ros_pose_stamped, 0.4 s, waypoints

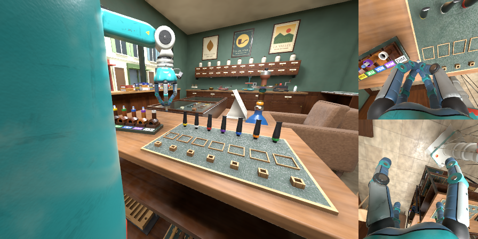R 341 -299 1128, 0 1 -100, 0 100 1, 126, tips 0 -73 123, 72 0 123, 0 72 123, -72 0 123. L 330 508 994, 0 -1 -100, 89 -45 1, 4, tips 0 8 124, 8 0 123, 0 -10 125, -9 0 124. Base. Head 58 16. Camera 126 80 1065, 50 82 -28, 85 -53 0
right_pose: {position: {x: 0.3413, y: -0.2989, z: 1.1279}, orientation: {x: 0.001, y: -1.000, z: -0.003, w: 0.002}}
right_gripper: {position: 0.1261}
right_thumb: {thumb_x: 0.0000, thumb_y: -0.0726, thumb_z: 0.1232}
right_index: {index_x: 0.0724, index_y: 0.0000, index_z: 0.1233}
right_middle: {middle_x: 0.0000, middle_y: 0.0724, middle_z: 0.1233}
right_ring: {ring_x: -0.0724, ring_y: 0.0000, ring_z: 0.1233}
left_pose: {position: {x: 0.3304, y: 0.5080, z: 0.9941}, orientation: {x: 0.851, y: 0.525, z: -0.002, w: 0.004}}
left_gripper: {position: 0.0038}
left_thumb: {thumb_x: 0.0000, thumb_y: 0.0076, thumb_z: 0.1240}
left_index: {index_x: 0.0084, index_y: 0.0000, index_z: 0.1230}
left_middle: {middle_x: 0.0000, middle_y: -0.0096, middle_z: 0.1246}
left_ring: {ring_x: -0.0093, ring_y: 0.0000, ring_z: 0.1236}
base: {forward: 0.0000, left: 0.0000, turn_left: 0.000}
head: {pan: 1.018, tilt: 0.287}

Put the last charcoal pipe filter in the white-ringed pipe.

right_pose: {position: {x: 0.3409, y: -0.2988, z: 1.1278}, orientation: {x: 0.000, y: -1.000, z: 0.000, w: 0.001}}
left_pose: {position: {x: 0.3103, y: 0.5887, z: 0.9954}, orientation: {x: 0.840, y: 0.542, z: 0.001, w: 0.003}}
left_gripper: {position: 0.0000}
left_thumb: {thumb_x: 0.0000, thumb_y: -0.0010, thumb_z: 0.1193}
left_index: {index_x: 0.0000, index_y: 0.0000, index_z: 0.1183}
left_middle: {middle_x: 0.0000, middle_y: 0.0024, middle_z: 0.1176}
left_ring: {ring_x: 0.0006, ring_y: 0.0000, ring_z: 0.1175}
base: {forward: 0.0002, left: 0.0001, turn_left: -0.001}
